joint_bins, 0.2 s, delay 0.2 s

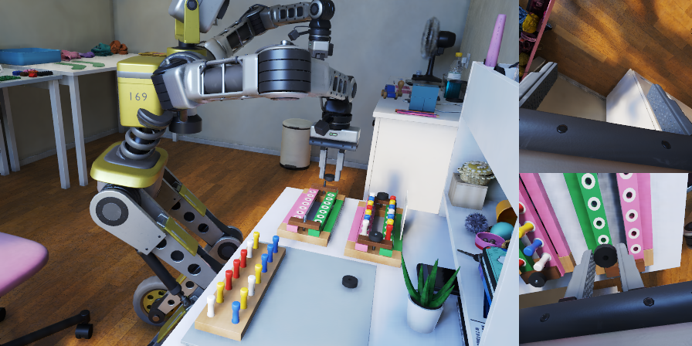R joints 108 46 -111 111 -81 78 -8, 413 -183 99, 0 -1 -100, -94 35 0, 27. L joints 129 45 -107 100 118 -97 52, 416 208 273, 0 0 -100, 0 100 0, 110. Torso joints 228. Base. Camera 199 -1128 448, 4 94 -35, 100 -2 5

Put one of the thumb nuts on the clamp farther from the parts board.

125 116 129 123 128 125 135 0 128 128 128 128 128 128 128 255 128 128 128 128
